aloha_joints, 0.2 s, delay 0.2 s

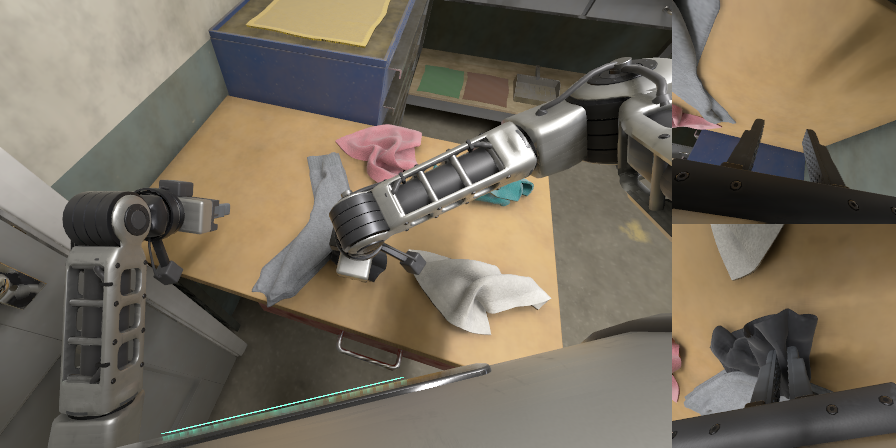R joints 72 29 -113 116 46 -79 35, 348 -108 836, 26 -13 -96, -86 41 -29, 10. L joints 2 5 -9 119 12 -81 -7, 460 146 906, 60 -23 -77, 35 94 0, 46. Torso joints 480. Base. Head -12 57. Camera 108 -14 1339, 53 -11 -84, -20 -98 0
[0.040, 0.086, -0.160, 2.077, 0.203, -1.410, -0.131, 0.42, 1.262, 0.500, -1.978, 2.026, 0.803, -1.386, 0.616, 0.09, 0.480, 0.000, 0.000, 0.000, -0.201, 1.001]

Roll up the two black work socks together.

[0.040, 0.086, -0.160, 2.077, 0.203, -1.409, -0.131, 0.42, 1.315, 0.585, -1.896, 1.991, 1.124, -1.273, 0.399, 0.05, 0.480, 0.000, 0.000, 0.000, -0.199, 1.001]
